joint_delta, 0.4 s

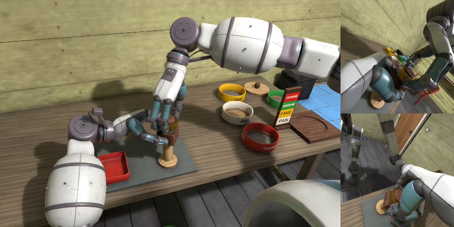R joints 121 -4 -86 68 123 -84 -76, 622 308 192, 1 0 -100, -84 54 -1, 54, tips 21 21 153, 31 95 155, 6 95 155. L joints 40 36 14 99 109 -83 18, 626 318 138, -31 -91 -26, -95 32 1, 52, tips 21 -22 153, 29 -94 154, 6 -95 155. Torso joints 372. Base. Camera 50 324 622, 82 -2 -58, -2 -100 1

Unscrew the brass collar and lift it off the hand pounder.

R543598442687366785975511t500495500i500506500m500507500 L500500501499501499499486t501468492i501521496m500514496 B500500500
